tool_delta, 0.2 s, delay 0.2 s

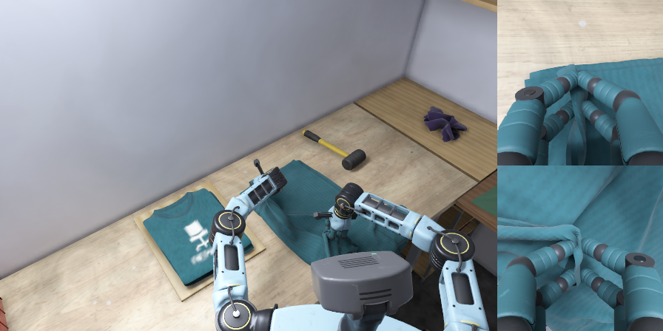R 242 1099 766, -9 99 14, -6 -15 99, 0, tips 18 -9 129, 19 7 128, -19 6 129, -19 -8 129. L -10 1105 1003, -24 76 60, 87 -10 48, 0, tips 19 3 132, 19 -6 133, -19 -8 132, -19 7 132. Base. Camera 2049, -3 71 71, 100 5 0

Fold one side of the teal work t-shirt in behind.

R495491501505496501500t500519489i500474483m500473482r500528482 L499503503t500475484i500538471m500537473r500463473 B500500500
